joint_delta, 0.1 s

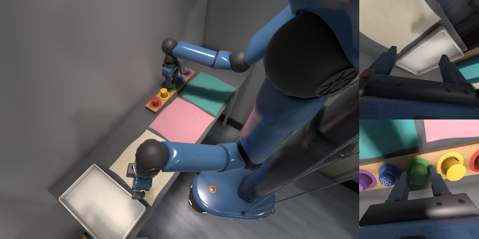R joints -17 24 73 0 -98 17, 560 -69 64, 0 0 -100, 0 100 0, 47. L joints 47 -12 133 4 -103 -12, 311 444 158, 27 19 -95, -56 83 0, 94. Torso joints 713. Base. Camera 107 490 748, 33 -46 -83, -82 -58 -1

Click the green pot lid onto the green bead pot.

R500500509500491500505 B500500500
